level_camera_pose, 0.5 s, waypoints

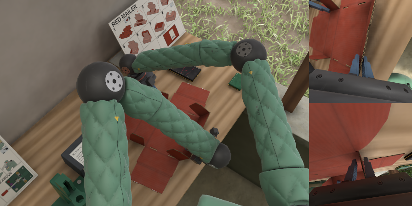R 7 1121 840, 57 78 -27, 43 0 90, 20. L 137 1113 573, -35 78 51, 74 56 -36, 9. Base. Camera 1149, 0 81 59, 100 0 0
R502780460557578473543500590020 L534778393465578551574556464009 B500500500

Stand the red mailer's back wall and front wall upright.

R502779460552582475543501590000 L534778393468581550577553463000
